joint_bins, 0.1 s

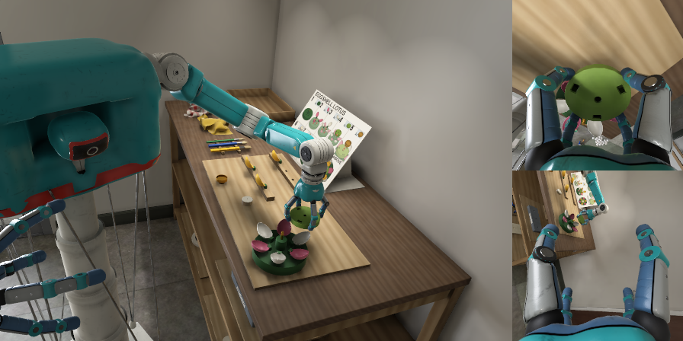R joints 79 70 -82 87 -3 60 154, 490 -176 429, -7 97 -24, 92 15 37, 126, tips 0 -73 123, 72 0 123, 0 72 123, -72 0 123. L joints 14 54 -9 95 -124 99 72, 399 486 121, 0 0 -100, 52 85 0, 83, tips 0 50 123, 49 0 123, 0 -47 123, -48 0 123. Torso joints 602. Base. Camera 863 -262 769, -58 64 -51, 71 70 8

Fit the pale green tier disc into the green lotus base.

128 128 128 128 128 128 128 255 128 128 128 128 128 128 128 128 128 128 128 128 131 128 120 139 130 131 163 139 128 128 128 128 128 128 128 128 128 128 128 128 128 128 128 128
